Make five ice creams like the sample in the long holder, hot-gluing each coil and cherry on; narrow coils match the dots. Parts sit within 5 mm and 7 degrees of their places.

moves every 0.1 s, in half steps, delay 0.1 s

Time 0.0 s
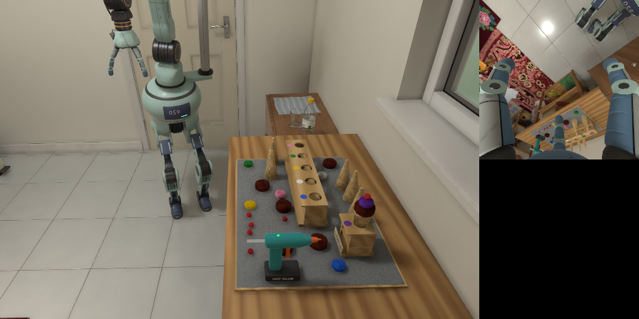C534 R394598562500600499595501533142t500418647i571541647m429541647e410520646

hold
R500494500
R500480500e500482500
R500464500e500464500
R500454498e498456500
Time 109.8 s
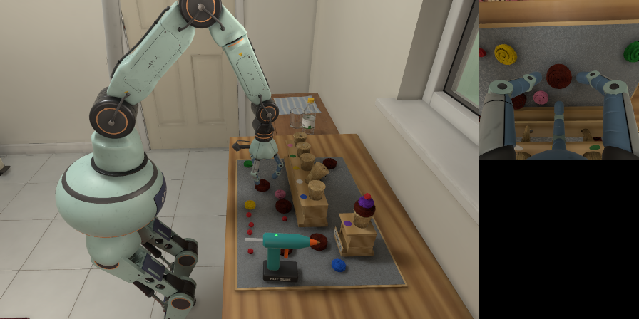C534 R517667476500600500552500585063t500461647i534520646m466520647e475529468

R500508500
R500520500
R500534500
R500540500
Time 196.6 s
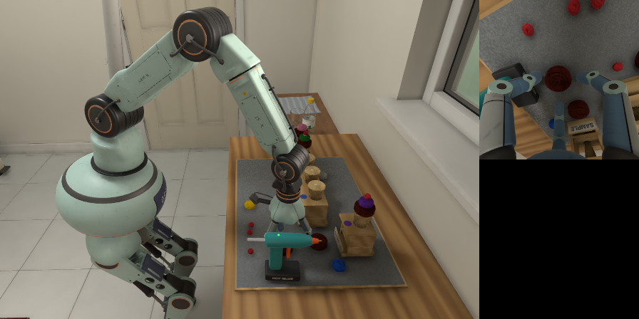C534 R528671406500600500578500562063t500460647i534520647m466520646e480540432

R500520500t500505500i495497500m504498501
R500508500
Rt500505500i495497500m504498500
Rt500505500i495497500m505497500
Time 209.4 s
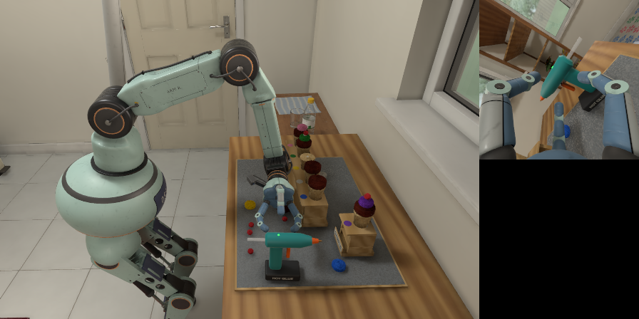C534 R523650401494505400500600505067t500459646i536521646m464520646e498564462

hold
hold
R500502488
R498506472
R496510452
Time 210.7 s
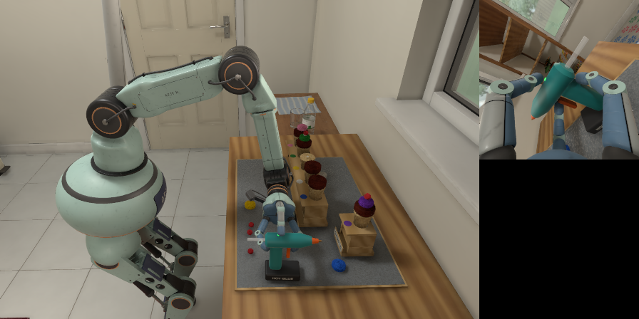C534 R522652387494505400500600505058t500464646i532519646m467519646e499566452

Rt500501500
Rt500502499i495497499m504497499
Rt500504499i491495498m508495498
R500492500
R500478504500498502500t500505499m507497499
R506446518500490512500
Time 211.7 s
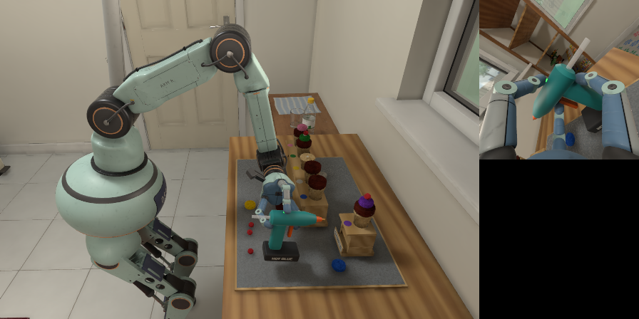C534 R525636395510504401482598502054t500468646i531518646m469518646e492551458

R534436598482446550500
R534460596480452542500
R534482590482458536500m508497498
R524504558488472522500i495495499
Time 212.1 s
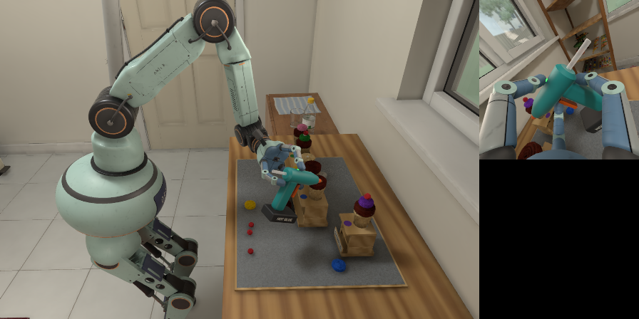C534 R533623416546503411451585478053t500468646i531519646m468517646e483537467

R510516524494488510500m508498498
R502514504
hold
R500500500
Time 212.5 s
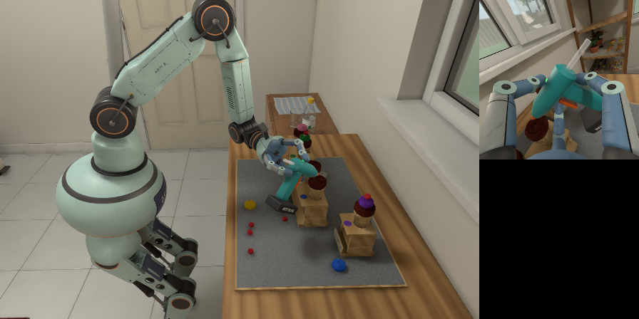C534 R536625425557504418446577466053t500468646i531518646m469517646e483538471

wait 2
R500500500t500507498i488491496m514494496
R500502500t500514496i480486492m522489492
Rt500516494i477485489m525488489
Rt500516494i478485490m523489490
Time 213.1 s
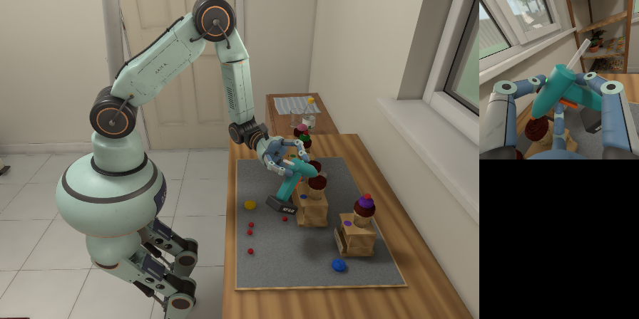C534 R536625425557504418446577466050t500469646i530518646m471517646e483538471

Rm521489491
Ri479484490
Rt500513495i482486492m517491493
Rt500509497i486488495m513493496
R500498500t500507498i490490496m510495497
R500496500t500505499i492491497m508497498
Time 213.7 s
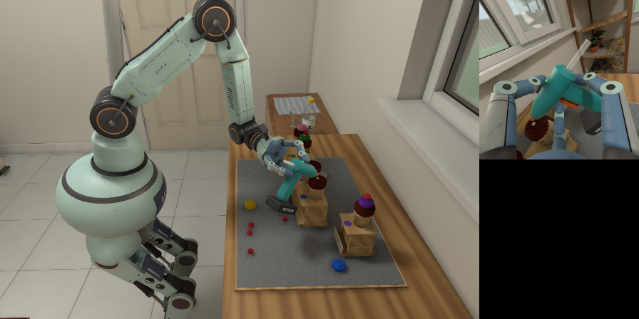C534 R536625425557504418446577466048t500469645i529517646m472516645e483538471

R500494500t500504499i493493497m507497498
R500490500t500503499i494494498m506498498
R500484502t500503499i495495498
R500484512500498500500m506498499
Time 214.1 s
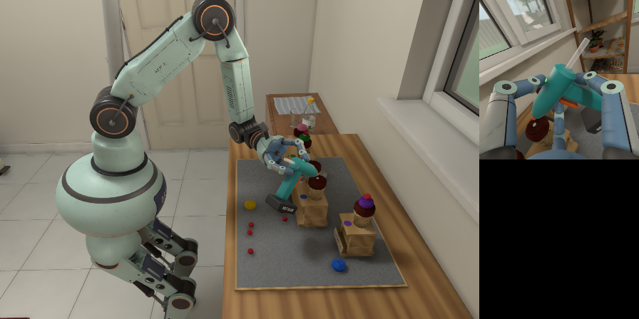C534 R537624425557504418446577466052t500468646i531517646m470517646e482537471

R500486530t500502500i496495499m506498499
R500490560500498498500
R500496586t500501500i496496499
R500508598m506498499
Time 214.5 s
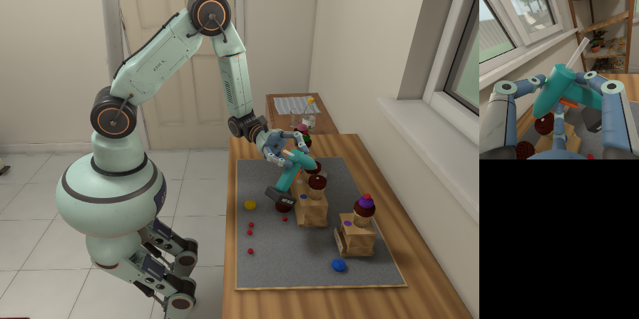C534 R536621432558504419447578466053t500468646i532517646m469518646e480535474

R500518600
R500530594
R500540586498502502500
R500534560m506498499
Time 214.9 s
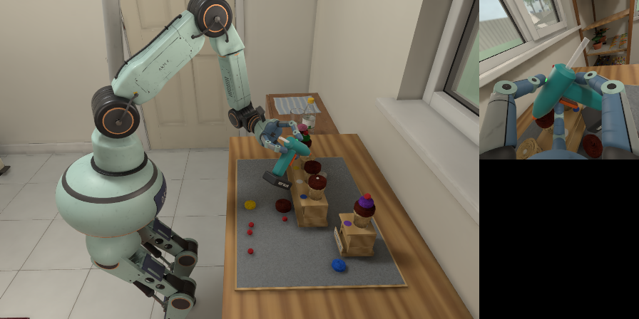C534 R536625453558504419448578466053t500468646i531517646m469518646e479540488

R500524532500502502500
R500512512
R500504502i496497499
hold
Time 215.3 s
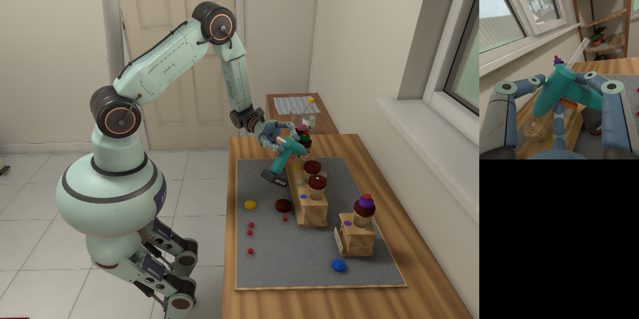C534 R536631462556504418446577467053t500468646i531517646m469518646e481546495

hold
Ri496496499
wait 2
R502500500t500506498i490493497m512494496
R504500502t500513495i482488493m520489492
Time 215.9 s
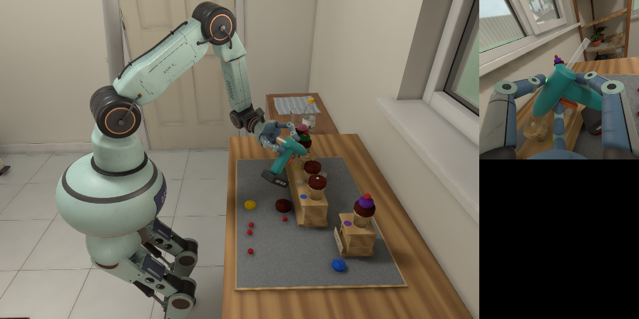C534 R536631462557504418446577467053t500468646i531517646m469518646e481546495

Rt500517494i477485490m525487489
hold
Rt500516494m522489491
Rm520489492
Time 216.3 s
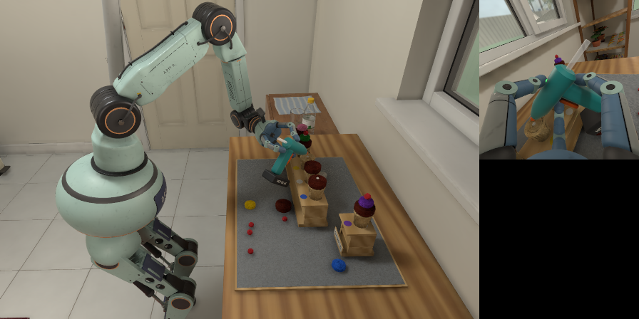C534 R537631462557504418446577467048t500470645i529517646m473516645e481546495

Rt500513495i482486492m517490493
Rt500509497i486488495m513493496
Rt500507498i490490496m510495497
R500496500t500505499i492492497m508496498
R500494500t500504499i493493497m506497498
R498488500t500503499i494494498m506497499
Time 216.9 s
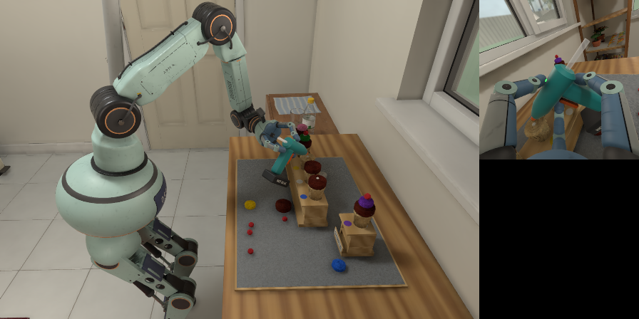C534 R537631462557504418446577467050t500469646i530516646m471516646e481546495

R498484498t500503499i495495498m506498498
R498480486502502498500i496495499m506498499
R494476466504508492500t500502500i496496499m506498499
R486476426508516486500m506498499
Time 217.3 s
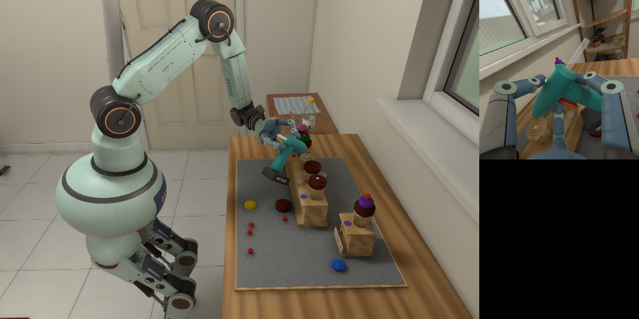C534 R536628461556504417446578467052t500468646i531517646m469517646e480543494

R480480392512524480500i496496499
R477496376514530476500t500502499m506498499
R477512374512532472500
R475526374512532468500
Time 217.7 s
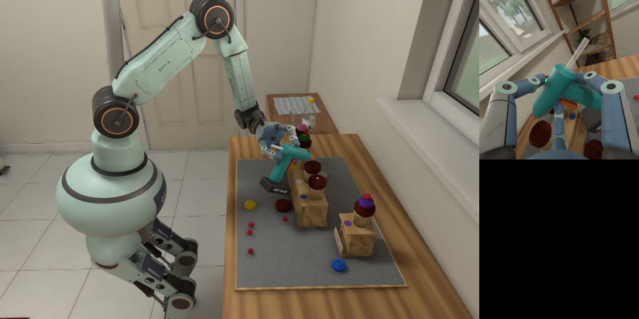C534 R532624440542505410454587483053t500468646i531517646m469517646e481540483

R475534374510532466500
R477542376508534466500t500501500
R477550380508534466500
R477560386506530468500i496497499
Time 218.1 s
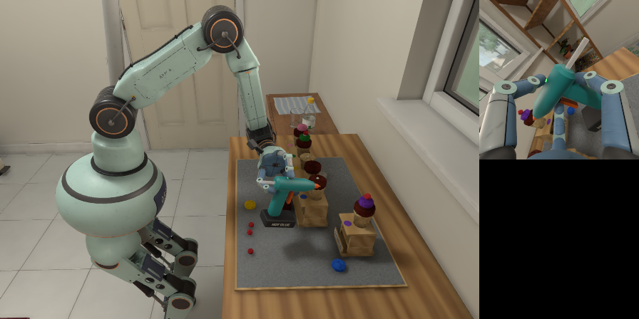C534 R527632411520505402476597500053t500468646i531517646m469518646e489546468

R480566394502528470500
R486568422500520478500
R492562454500512488500m505496499
R496540480i495498499
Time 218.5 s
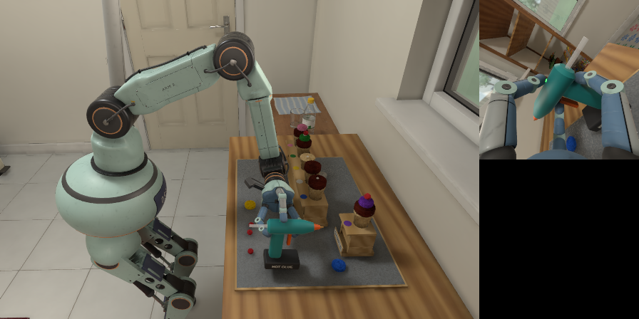C534 R523646389500505400498600505053t500468646i532516647m469518646e496560454

R498520496502500498500i496499499m503497499
Rt500501500i499499500m501499500
R500502504t500499500i501501500m499502500
Rt500497500i503502500m498503500
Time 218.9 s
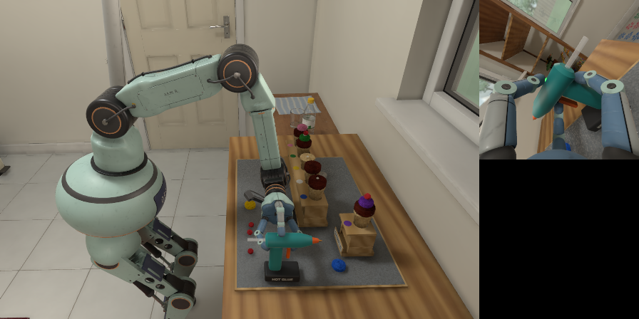C534 R522651386498505400500600505054t500467646i532516647m469517647e498565452

Rt500495500i504503500m496504500
Rt500491500i505505500m495503500
Ri505505500
Ri501503500
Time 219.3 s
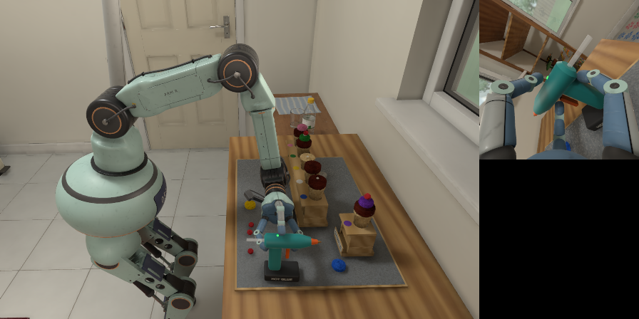C534 R522651387498506400500600506065t500462646i537519647m465521647e498565452

Ri499500500
R500502500m499500500
R498504502
R498504512
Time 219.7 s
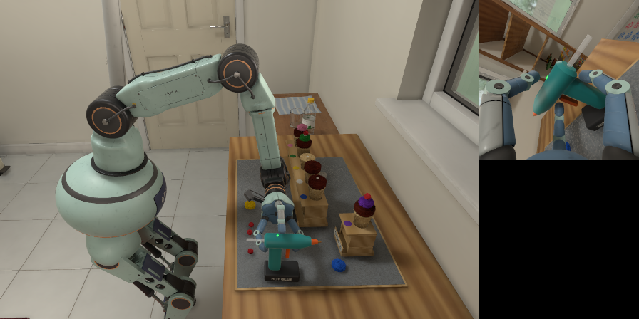C534 R522652387498506400500600506070t500457646i538522647m463521647e498565452

R502498528
R508484558502498498500
R516466580508500496500
R536444576520514486500
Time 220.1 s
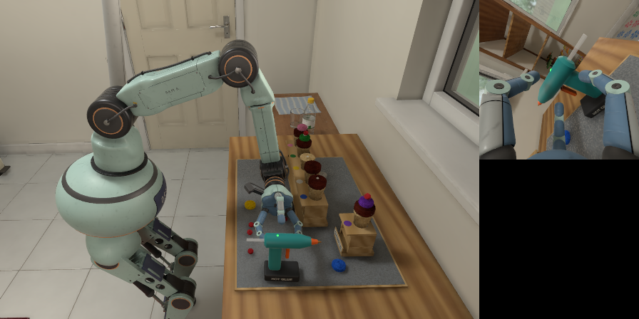C534 R523650396499507400501600507070t500457646i538522647m463521647e498564457

R556432556534530474500t500506500i494497500m505497500
R570440522544540466500t500501500i498499500m502499500
R576458490550542464500t500505500i493497499m506496499
R578474466554542462500t500505500i495497500m504497500
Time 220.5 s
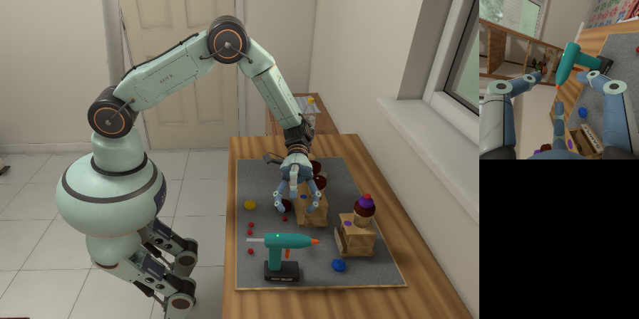C534 R535638406481536409525592531064t500460646i535520647m466520647e492550462

R572490452556538464500m504498500
R568508444560532464500t500505500i496498500m504498500
R564528440562528462500t500501500i499499500m501500500
R558554444564522462500t500504499i494497498m505497499
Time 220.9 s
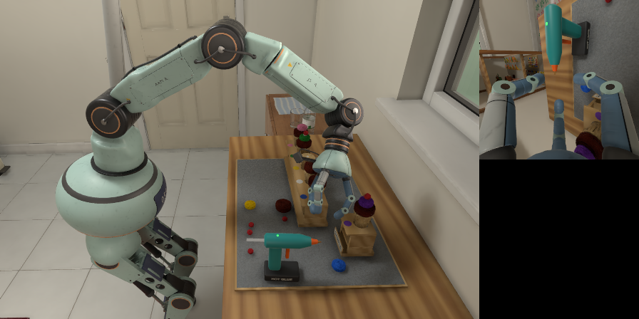C534 R551638396475576440558561554052t500466646i529517647m471517646e491549449

R552580450564516462500t500502500i498499500m502499500
R538604468562514466500t500503499i496498499m503498499
R522614486556512472500t500499501i501500501m499500501
R510590498540508480500t500502499i496498499m504498499
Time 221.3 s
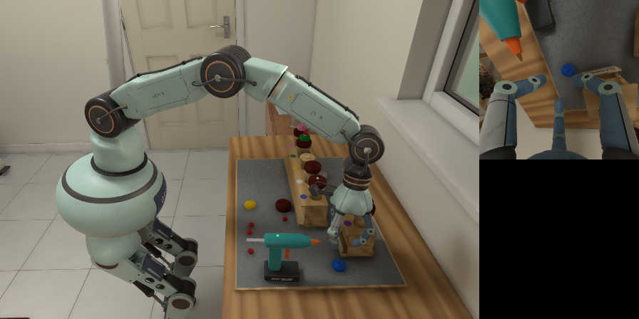C534 R562656389493598484576516563045t500469646i526515646m473515646e492560431

R500560504524504488500t500499501i501500501m499501501
R496530504t500500501m500500501
R496512502t500500501i502501501
Ri501501500
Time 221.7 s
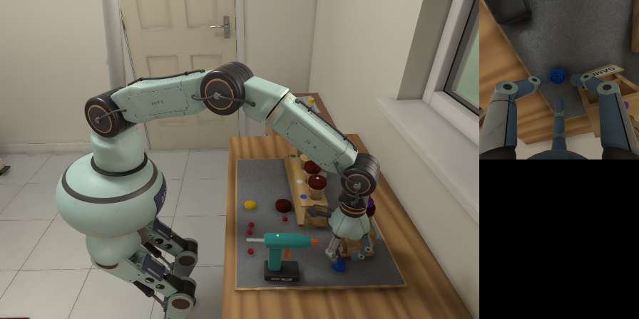C534 R563667390500600499578500563046t500468647i526515647m473516647e492567424

hold
hold
hold
R498510500
R498520498502500500500
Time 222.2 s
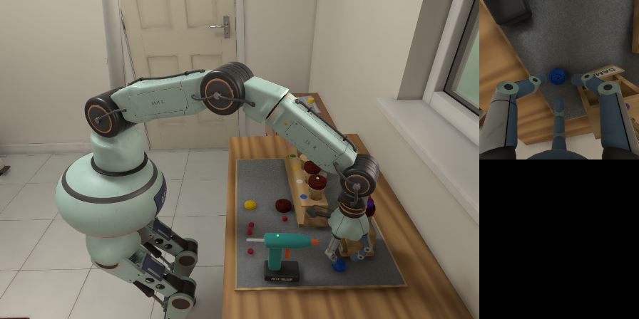C534 R563667390500600499578500563046t500469647i527516647m473515647e492567424

R498532498
R498540498
R498534500
R500520500t500506500i496497500m505497500
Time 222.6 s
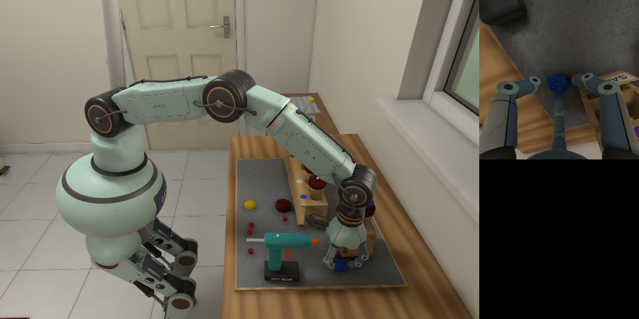C534 R562675390500600500578500563046t500469647i527516647m473515647e493572423

R500508500
Rt500506500i496497500m506497500
Rt500501500i495498500m502499500
Ri495498500m501499499
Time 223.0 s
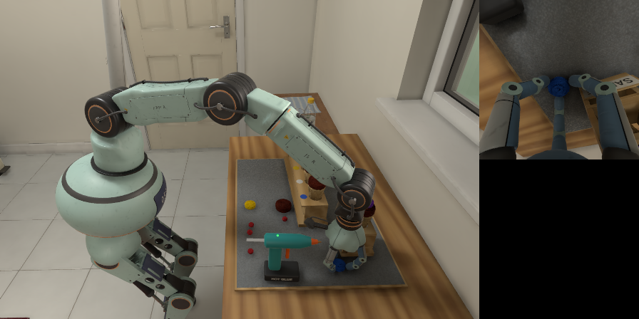C534 R562677390500600500578500563036t500474647i523513647m477514648e493573423

Ri495498500
Rt500504499i498499499m505497498
Rt500508497i495497497m510494496
R500498500t500509497i493496496m511494496
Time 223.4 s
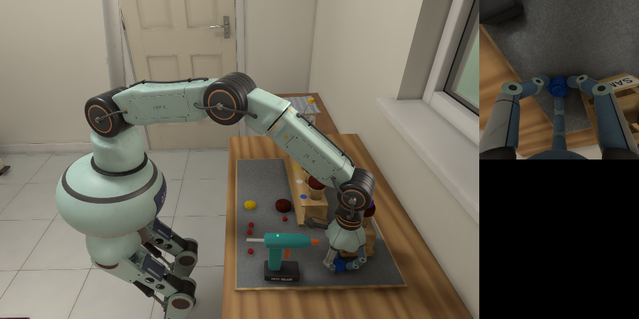C534 R562677390500600500578500563035t500474647i520512647m477513647e493573423

R500486500
R500466500498500498500
R500428500498500496500i492495497
R500394504496502494500m509493496
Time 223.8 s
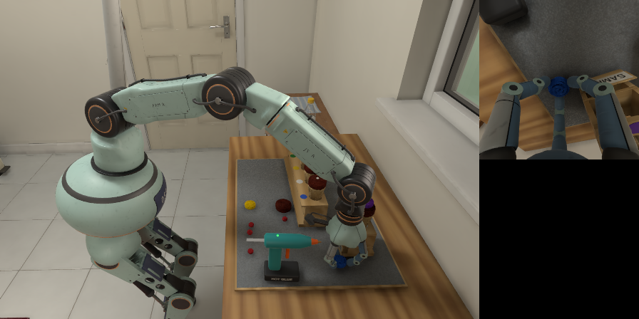C534 R562671390501600500578499563033t500475647i520512646m479513647e493570423

R498378512496504492500
R498374524496506492500
R496376538496508492500t500508497m510493496
R492386552498508494500t500509497i490494496m511493496
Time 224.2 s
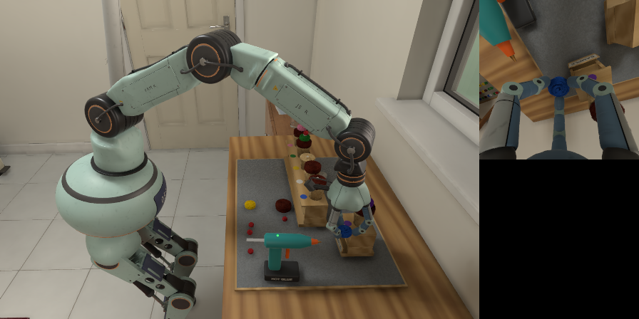C534 R562644393508600496580496560033t500475647i520512646m478513647e486550428

R490398570498506496500t500510496i489494495m512492495
R488416586500504498500
R486446604502498502500
R485478616504494506500
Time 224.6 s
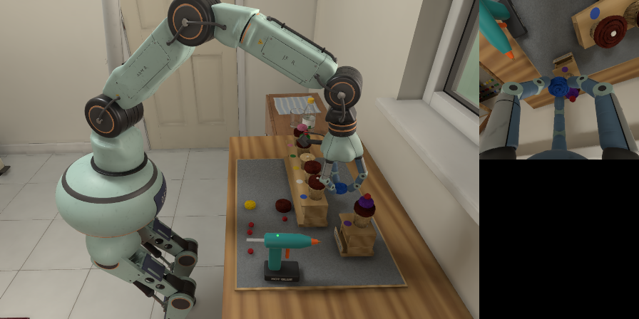C534 R559623410511599495582494557033t500476647i520512646m479513647e477533439

R483518614506492512500
R484548600508492514500
R490552570506492512500
R494536538504494508500
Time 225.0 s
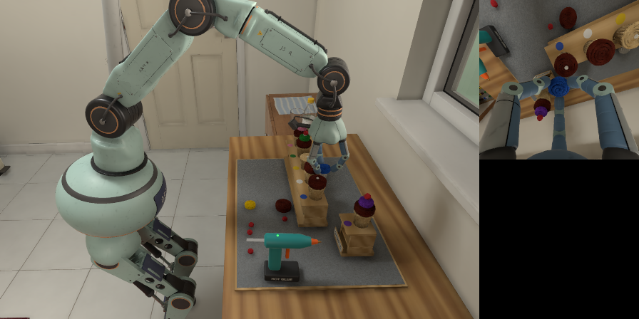C534 R555628434503600499579498561033t500476647i520512646m479513647e475530448

R496518516
R498506504
hold
R500500500500500502500
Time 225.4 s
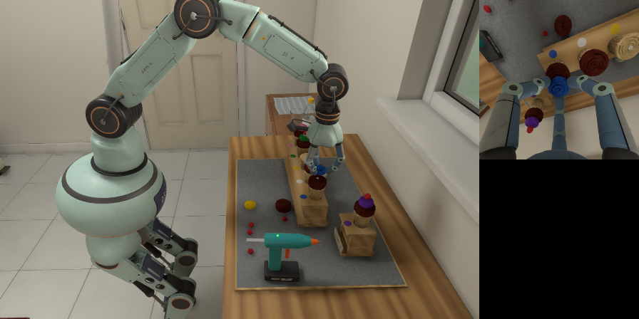C534 R554632437501600500578499563033t500476647i520512646m479513647e477531450

hold
R502500500500500500500
hold
hold
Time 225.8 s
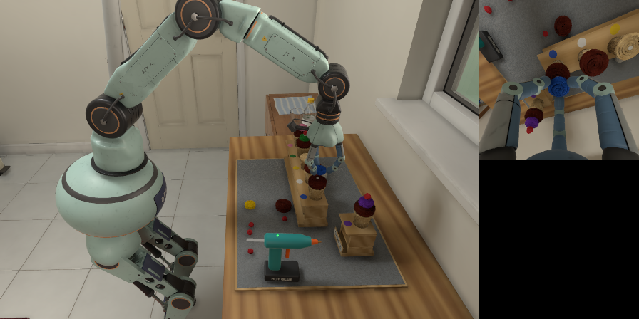C534 R555632437500600500578500563033t500476647i520512646m479513647e478532450

R498506498
R498514498
R498522498
R498524498
R500520498
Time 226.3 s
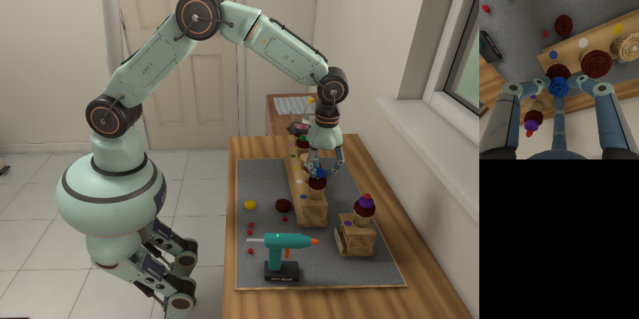C534 R554635436500600500578500563033t500476647i520512646m479513647e478533450

R500512500t500507497i492495496m509494496
Rt500502499i497498499m503498499
R500500500t500499500i501501500m499501500
Rt500497500i503502500m497502500
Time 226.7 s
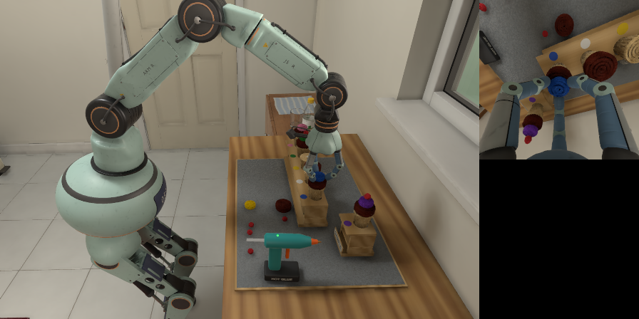C534 R554637436500600500578500563033t500475647i520512646m478513647e479534449

Rt500495500i504503500m496502500
Rt500494500i506503500m495502500
Rt500497500m497501500
R500498500
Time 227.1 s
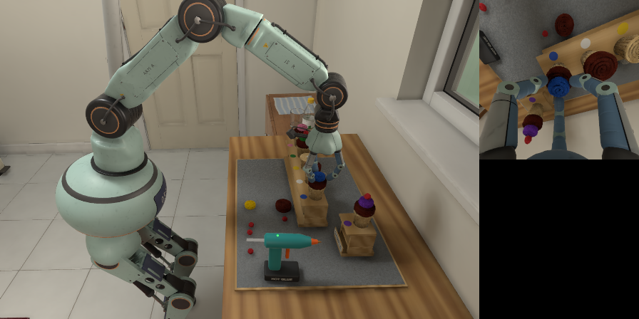C534 R554637436500600500578500563043t500470647i524514646m474515647e479534449

R500488502
R496472504500502498500t500494500i505503501m495503500
R476452518500512490500t500492500i507504501m493504500
R452446536500524484500i506504500
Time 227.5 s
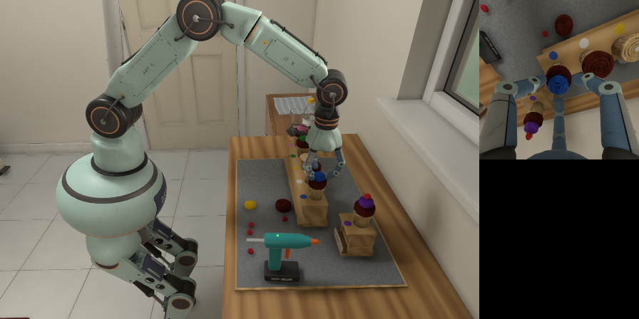C534 R554634437501600500578499562049t500467647i528516646m472516647e478532450

R428482548502536484500
R418536548504548484500
R432586538506556486500
R450616524508558488500
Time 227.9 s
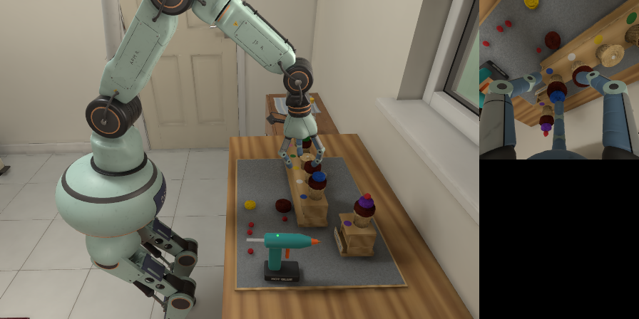C534 R540632446514599499591488539063t500461647i534520647m466520647e463519455

R468630512508550494500
R482628504506540500500
R494594498504522504500
R498558498502508504500
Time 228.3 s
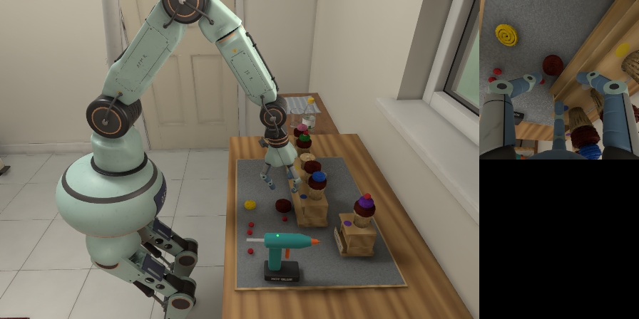C534 R533659449518598499598482502063t500461647i534520647m466520647e472526455

R498526498500502502500
R500508500
hold
hold
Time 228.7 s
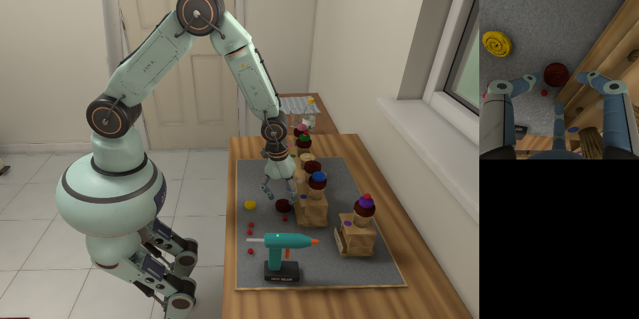C534 R532667449516599499599484498063t500461647i534520647m466520647e477531454

hold
R500508500
R500518498
R502532498
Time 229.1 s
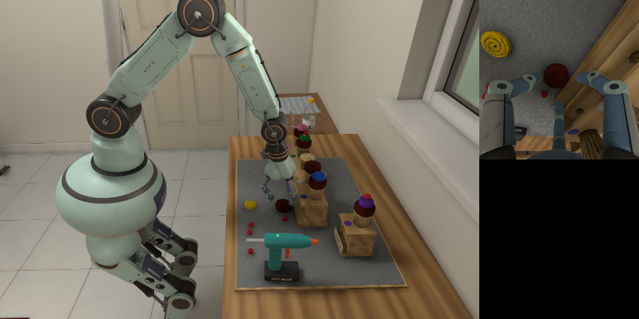C534 R532668449516599499599484498063t500461647i534520647m466520647e478532454

R502540498
R500532500
R500520500t500505500i496497500m505497500
hold
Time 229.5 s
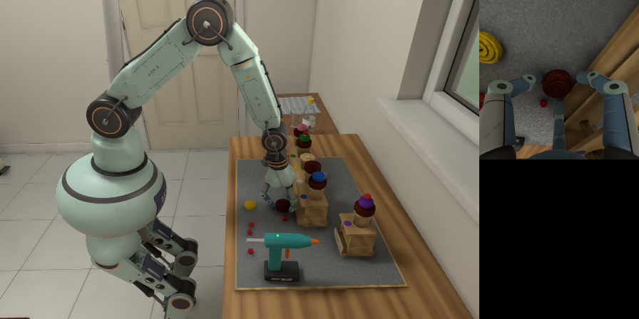C534 R533675449516599499599484498063t500461647i534520647m466520647e482536454

Rt500505500i496497500m505497500
Rt500505500i496498500m505497500
Rt500505500i496498500m505497500
Rt500501500i499500500m502499499
Rt500504499i495497499m506497498
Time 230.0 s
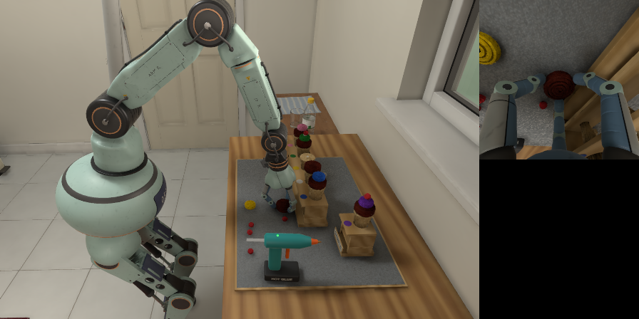C534 R533676449516599499599484498051t500467647i529517647m472517648e483537454

Rt500507497i491495497m510494496
Rt500510497i488493496m512492496
R496488502m512492496
R492470508500498500500
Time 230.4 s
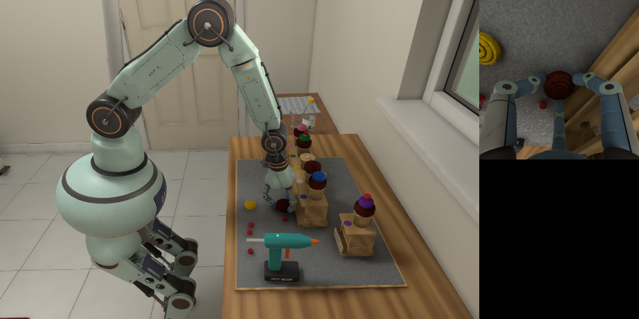C534 R533676449516599499599484498049t500468646i529516646m472516647e483537454

R486438526502494496500
R486410544502492494500
R500396558502494496500
R522394564
